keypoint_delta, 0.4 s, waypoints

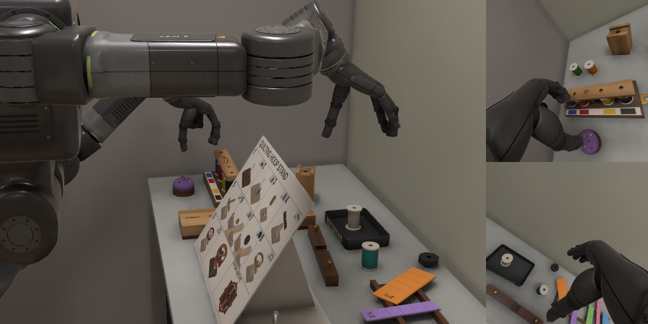R 211 371 1209, 0 100 0, 98 0 20, 96, tips 15 -12 123, 21 106 124, 4 106 125, -13 107 122, -28 104 102. L -108 507 1553, 0 100 0, -77 0 -64, 69, tips 15 -4 125, 24 -88 125, 6 -89 125, -10 -40 66, -22 -40 59. Base. Camera 638, 0 34 94, 100 0 0

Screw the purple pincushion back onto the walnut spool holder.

R500500500 L466511500521501488479501515t500500500i500500500m500500500r500500500l501500500 B500500500
